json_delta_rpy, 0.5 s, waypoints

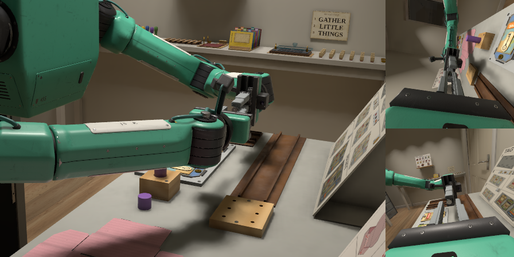R 582 -62 138, -1 100 -1, 100 1 -1, 30. L 584 -35 142, 0 -100 0, 0 0 -100, 10. Base. Camera 814 -1004 393, -31 91 -29, 94 33 5

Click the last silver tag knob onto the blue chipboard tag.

{"right": {"position": {"x": 0.2, "y": -12.6, "z": 0.0}, "rotation": {"roll": 0.2, "pitch": -0.1, "yaw": 0.0}}, "left": {"position": {"x": -0.5, "y": -0.3, "z": 0.3}, "rotation": {"roll": 0.2, "pitch": -0.1, "yaw": -0.1}, "grip": 0.00}, "base": {"forward": 0.1, "left": 0.0, "turn_left": 0.0}}
